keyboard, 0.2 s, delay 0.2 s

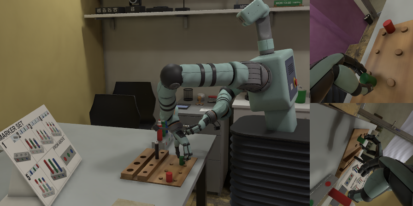R 139 514 1534, -92 34 19, -20 0 -98, 44, tips 13 11 104, 20 67 105, 6 68 105. L 100 571 1343, 0 100 0, -63 0 78, 28, tips 13 -18 105, 20 -59 106, 5 -60 105. Base. Camera 610, -1 24 97, 100 3 0

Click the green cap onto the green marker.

L> x23 thumb 0 -3 0 index 0 4 -1 middle 0 3 0
